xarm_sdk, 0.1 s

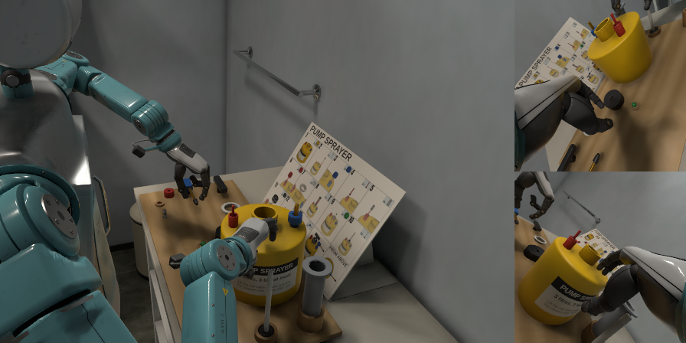R 422 -50 166, 41 32 -85, 67 53 52, 70, tips 15 4 124, 24 89 125, 7 89 126. L 371 259 136, 2 -2 -100, -86 51 -2, 15, tips 15 -26 124, 16 -68 125, 6 -44 74. Base. Camera 143 -644 696, 36 81 -47, 92 -39 5
right.set_servo_cartesian([421.9, -49.5, 166.4, 148.4, 0.1, 128.3])
right.set_gripper_position(620)
right.move_thumb(15.2, 4.2, 124.3)
right.move_index(24.3, 89.3, 125.5)
right.move_middle(6.6, 89.1, 125.5)
left.set_servo_cartesian([371.4, 259.1, 135.6, -178.8, -0.4, -120.8])
left.set_gripper_position(134)
left.move_thumb(14.9, -25.6, 124.5)
left.move_index(15.5, -67.6, 125.2)
left.move_middle(6.5, -43.8, 74.4)
base.move(0.0, 0.0, 0.0)

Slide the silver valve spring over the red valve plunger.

right.set_servo_cartesian([421.9, -49.5, 166.3, 148.4, 0.1, 128.3])
right.set_gripper_position(615)
right.move_thumb(15.4, 4.5, 124.0)
right.move_index(24.3, 89.1, 125.5)
right.move_middle(6.5, 88.8, 125.4)
left.set_servo_cartesian([348.4, 303.0, 112.5, -179.7, 0.1, -119.8])
left.set_gripper_position(135)
left.move_thumb(15.0, -25.3, 124.5)
left.move_index(15.4, -67.8, 125.2)
left.move_middle(6.4, -43.8, 74.4)
base.move(0.1, 0.0, 0.0)
